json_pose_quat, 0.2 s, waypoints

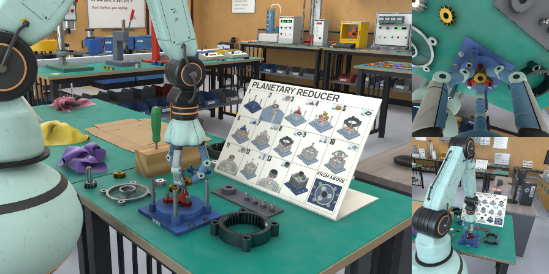R 351 -74 80, -1 1 -100, 0 -100 -1, 25, tips 0 -21 146, 18 10 145, -18 10 145. Base. Camera -235 -821 452, 63 73 -27, 75 -66 0
{"arm": {"position": [0.351, -0.074, 0.080], "rotation": [0.003, -1.000, -0.001, 0.005], "gripper": 0.025, "thumb": [0.000, -0.021, 0.146], "index": [0.018, 0.010, 0.145], "middle": [-0.018, 0.010, 0.145]}, "base": [0.000, 0.000, 0.000]}

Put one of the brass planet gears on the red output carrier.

{"arm": {"position": [0.352, -0.073, 0.064], "rotation": [0.003, -1.000, 0.000, 0.006], "gripper": 0.011, "thumb": [0.000, -0.002, 0.137], "index": [-0.004, -0.004, 0.131], "middle": [0.003, -0.004, 0.132]}, "base": [-0.001, 0.000, 0.000]}
